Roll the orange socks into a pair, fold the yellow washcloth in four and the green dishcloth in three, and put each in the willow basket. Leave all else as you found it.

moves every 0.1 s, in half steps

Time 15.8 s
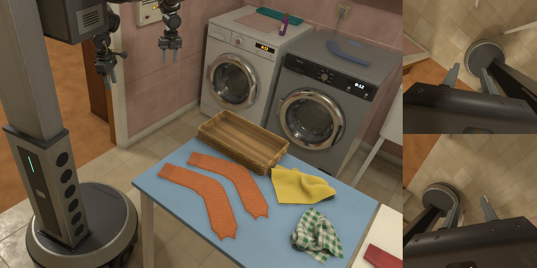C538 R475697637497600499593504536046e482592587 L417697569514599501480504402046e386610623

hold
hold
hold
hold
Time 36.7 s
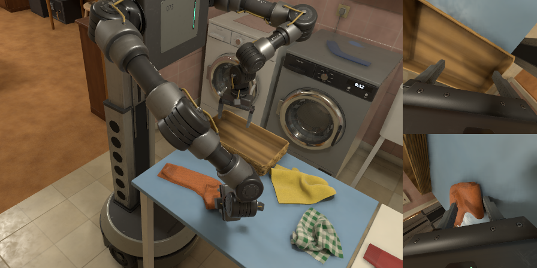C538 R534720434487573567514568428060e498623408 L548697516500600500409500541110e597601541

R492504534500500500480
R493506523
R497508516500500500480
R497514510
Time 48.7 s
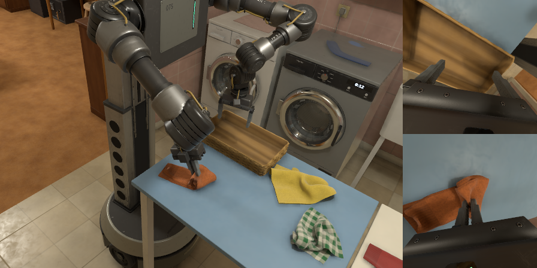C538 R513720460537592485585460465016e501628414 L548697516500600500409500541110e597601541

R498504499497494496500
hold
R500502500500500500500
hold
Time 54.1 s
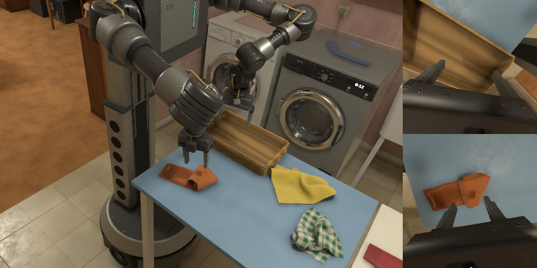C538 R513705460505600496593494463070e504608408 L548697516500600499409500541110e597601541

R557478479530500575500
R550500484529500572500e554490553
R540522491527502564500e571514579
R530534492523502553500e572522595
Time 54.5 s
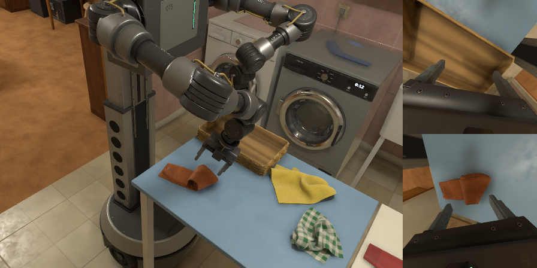C538 R522704456460590515584543466085e512604416 L548697516500600500409500541110e597601540

R521540493518502545500e566540606
R514542489517500539500
R514534494513500528500
R513518500506500514500
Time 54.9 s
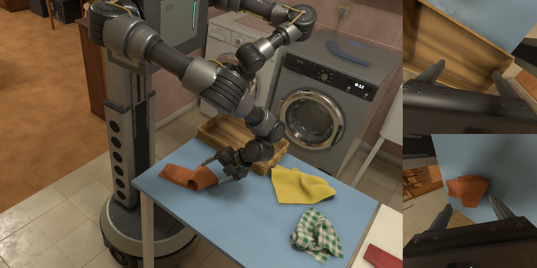C538 R525712455438574525569567473085e523614436 L548697516500600500409500541110e597601540

hold
hold
hold
hold
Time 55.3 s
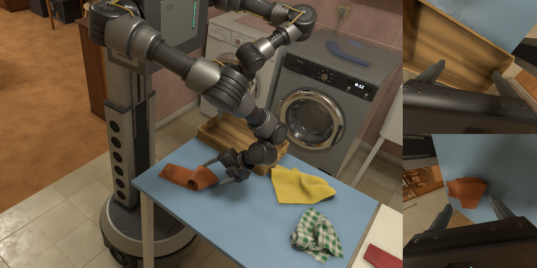C538 R526712455437573525568568473085e525615440 L548697516500600500409500541110e597601541

hold
R502500501
hold
hold
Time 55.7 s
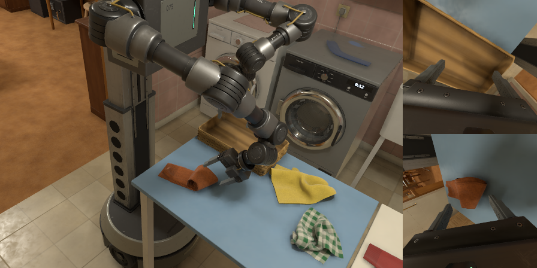C538 R527712455437573525568568473085e525615440 L548697516500600500409500541110e597601541

hold
R493526505498500495500
R484548514495500491500
R465544521
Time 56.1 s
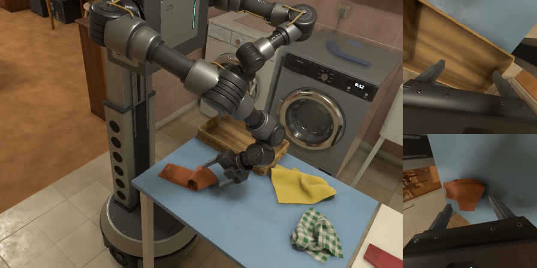C538 R525716456439575524570566472085e523618438 L548697516500600500409500541110e597601541

R456522521498500495471
R467510513
R484512506501500498460
R500522500500500500460
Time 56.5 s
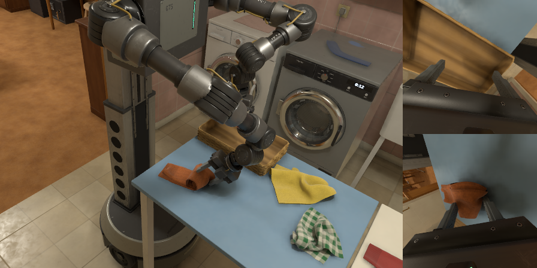C538 R519720459441577524571564472051e519620432 L548697516500600500409500541110e597601541

R505528498500500500460
R504522500499500502490
R503510499500500500490
R500502500500500500494
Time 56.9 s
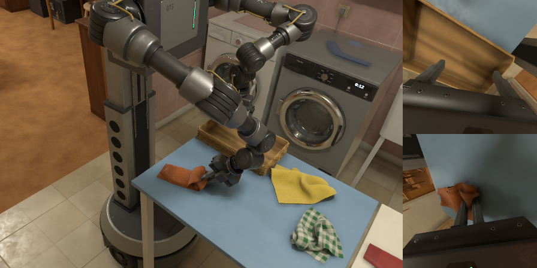C538 R520724459440577524571564471011e520623436 L548697516500600500409500541110e597601541

R498500499500500500494
R500500500500500500494
hold
R500500500
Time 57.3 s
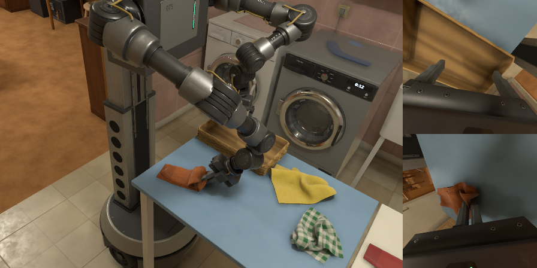C538 R520724458440577524571564472006e520623436 L548697516500600500409500541110e597601541

hold
hold
hold
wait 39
R505498498499500497500
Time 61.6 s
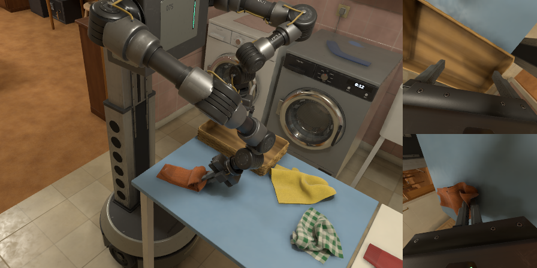C538 R520724458440577524571564472006e520623436 L548697516500600500409500541110e597601541

R534480485494500481500
R564462473485500462500
R569452471480500450500
R547456481478500445500
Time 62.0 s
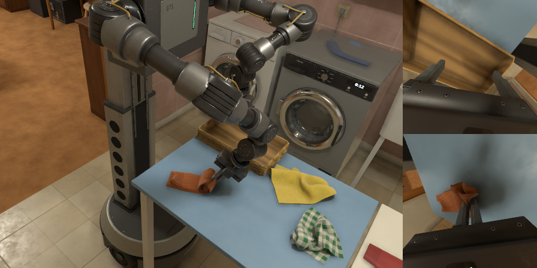C538 R530718454459590516584543467006e518614427 L548697516500600500409500541110e597601541

R506462496476500439500e438456403
R474468507473500431500e427476407
R447476518472500429500
R438482523474500430500
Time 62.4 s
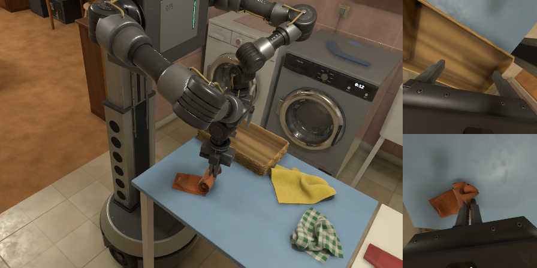C538 R525712456501600498593498463006e506608411 L548697516500600500409500541110e597601541

R437498525479500443500
R445514522485500457500
R455534520487500467500e489586519
R461544517489500472529e476600522
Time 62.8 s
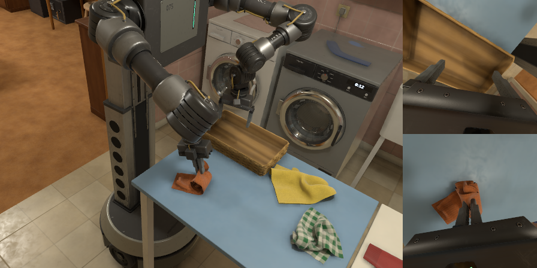C538 R515715460529595488588469464006e503618411 L548697516500600500409500541110e597601541

R472536511492500480500e481576517
hold
hold
R499496502501500503500
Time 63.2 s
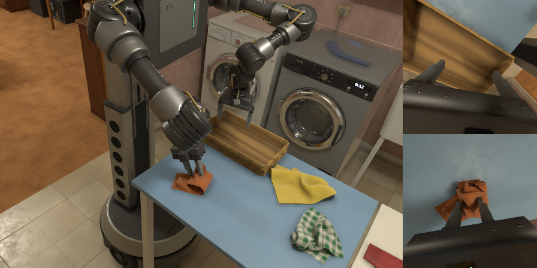C538 R512719461535593486586462465035e500628413 L548697516500600500409500541110e597601541

R488468507504498511500
R478436509507500521540
R491414500514500540540
R517412488520500559540
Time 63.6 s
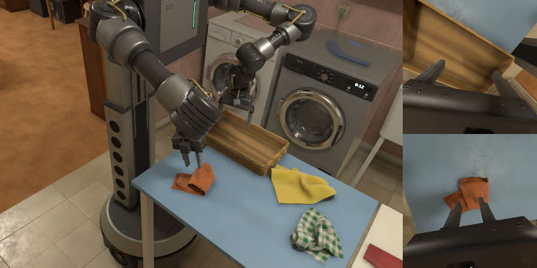C538 R510707461518598492591480463046e505618413 L548697516500600500409500541110e597601541

R545424480526500570540
R560446478530500575537
R559480480534500577500e536462526
R549510486533500574500e566488565
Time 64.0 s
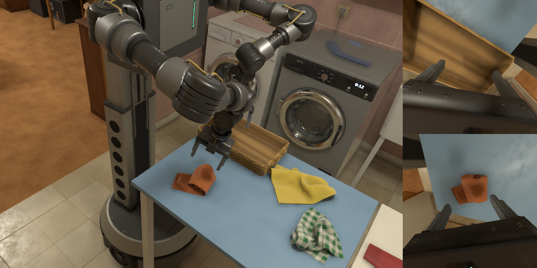C538 R520700457471595511588531464091e505602409 L548697516500600500409500541110e597601541

R535536492528500562500e577514589
R526546493521502548500e572534595
R517552493517502539500e560560600
R512552493514502536500
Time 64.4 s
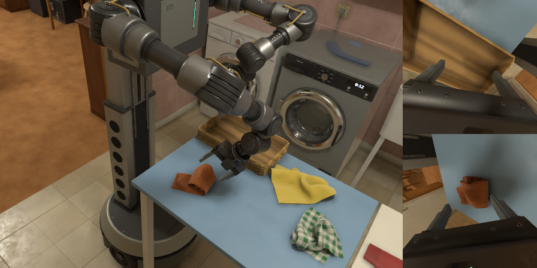C538 R525708455443578523573562471091e519607426 L548697516500600500409500541110e597601541

R511538496508500524500
R509518500504500511500
R504502500
hold
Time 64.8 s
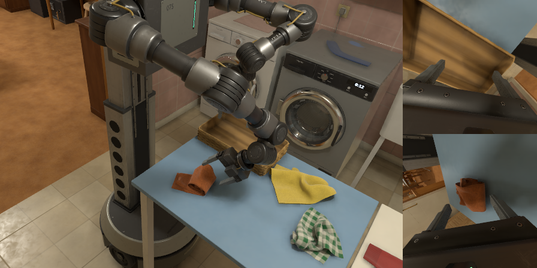C538 R526712455436573526568569473091e524615439 L548697516500600499409500541110e597601541

hold
hold
R489524499
R473544500
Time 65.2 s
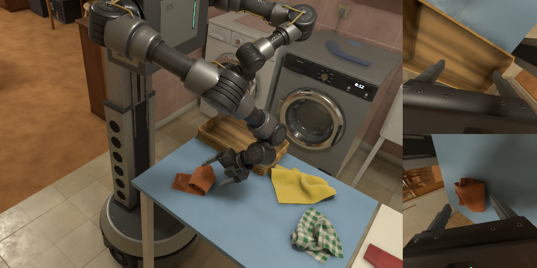C538 R525714455437573525568568473091e524616439 L548697516500600500409500541110e597601541

R454542507
R451522514500500500468
R465510512
R483514507500500500460
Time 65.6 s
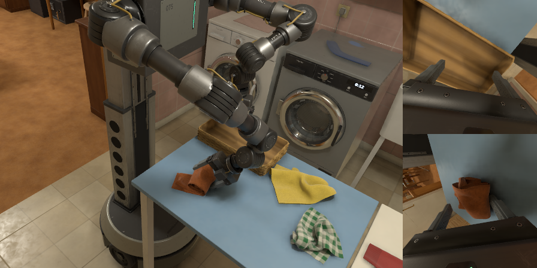C538 R518719457437573525568568473079e520620433 L548697516500600500409500541110e597601541

R496526503502500501460
R507532499500500500460
R507526499500500500490
R503512499500500500490
